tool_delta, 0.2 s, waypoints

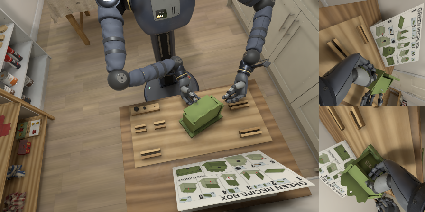R 82 765 366, 56 -19 -81, -12 95 -30, 12, tips 18 34 124, 22 63 125, 4 59 125, -13 55 122, -28 58 109. L 231 743 366, -85 0 -53, -38 -70 60, 6, tips 15 -35 124, 21 -57 126, 4 -55 125, -12 -50 121, -28 -52 109. Camera 1685, -11 90 42, 99 12 0

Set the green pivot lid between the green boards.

R502494489500500500507t498496500i500502500m500505500r500508500l500508500 L500500500500500500494t502485495i499511496m500504498l500499500
